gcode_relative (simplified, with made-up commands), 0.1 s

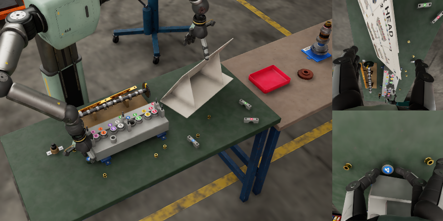R 500 -281 31, 3 10 -99, -100 -2 -3, 36, tips 0 -28 145, 23 103 129, 0 26 147, -23 103 129. L 564 392 321, 1 0 -100, 97 -24 1, 126, tips 0 76 145, 23 -74 147, 0 -74 147, -23 -74 147. Base. Camera 1505 -797 1438, -49 50 -72, 72 70 0

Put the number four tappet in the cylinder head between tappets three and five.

T1 G91 G1 X0.1 Y0.0 Z-1.0 A0.0 B0.0 C0.0 S37.4
